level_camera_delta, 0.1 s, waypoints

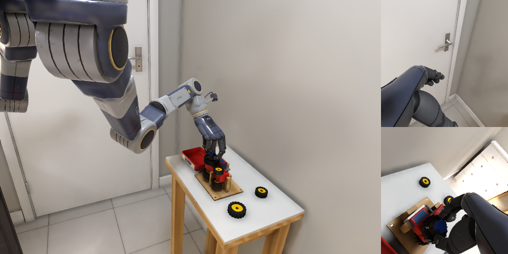R 101 453 761, 0 100 1, 70 1 -72, 32, tips 15 23 124, 23 70 125, 6 71 125, -10 40 66, -21 39 60. L -420 144 993, 64 76 12, 13 5 -99, 96, tips 15 12 123, 21 -106 124, 4 -106 125, -13 -107 122, -28 -104 102. Base. Camera 579, 2 42 91, 100 -5 0

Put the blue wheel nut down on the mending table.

R500499501499530500485t501510500i500490500m500490500r500501499l500500500 L501500500500500500500 B500500500
